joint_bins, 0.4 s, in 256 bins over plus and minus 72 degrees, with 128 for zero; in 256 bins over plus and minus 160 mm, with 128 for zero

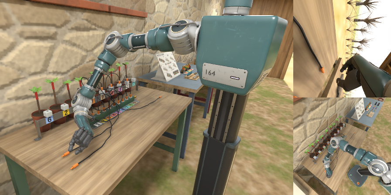R joints 46 80 -100 79 9 50 -23, 418 -383 85, 77 22 -60, -26 97 2, 10, tips 15 29 124, 15 64 125, 6 44 74, -10 40 66, -22 39 59. Torso joints 830. Base. Camera 654 213 558, -68 -63 -37, -70 72 6

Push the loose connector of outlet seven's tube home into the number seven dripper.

117 111 129 105 136 136 118 28 128 128 128 128 128 128 128 128 128 128 128 128 128 128 128 128 128 128 128
